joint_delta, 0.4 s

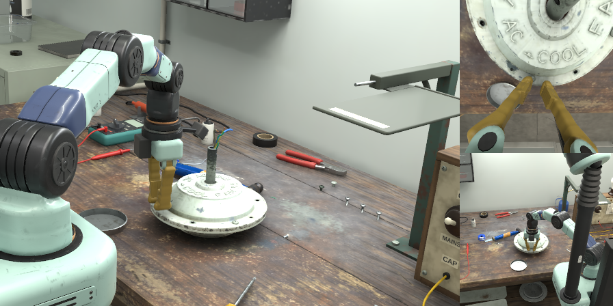R joints -31 62 56 0 62 47, 402 207 70, 0 0 -100, -27 -96 0, 16. Torso joints 685. Camera -293 -725 599, 63 69 -35, 75 -65 7

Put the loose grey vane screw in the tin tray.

R488528444500528511500
